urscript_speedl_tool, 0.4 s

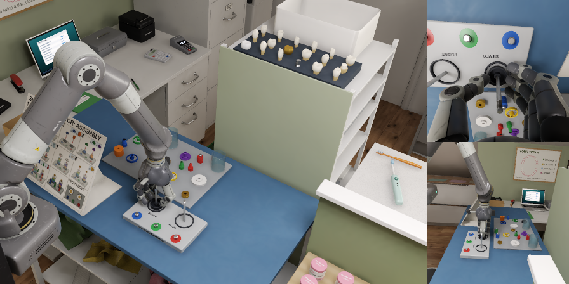R -148 1217 1172, -3 100 2, -83 -3 56, 34, tips 0 -29 176, 30 27 178, 0 27 178, -30 27 178. Base. Camera 1274, 3 63 78, 100 -4 0

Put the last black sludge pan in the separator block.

speedl(in_tool([-0.001, 0.004, -0.072, 0.00, 0.00, 0.00]), a=5)
rq_move(198)
set_thumb([0.000, 0.000, 0.000])
set_index([0.000, 0.000, 0.000])
set_middle([0.000, 0.000, 0.000])
set_ring([0.000, 0.000, 0.000])
set_base([0.000, 0.000, 0.000])
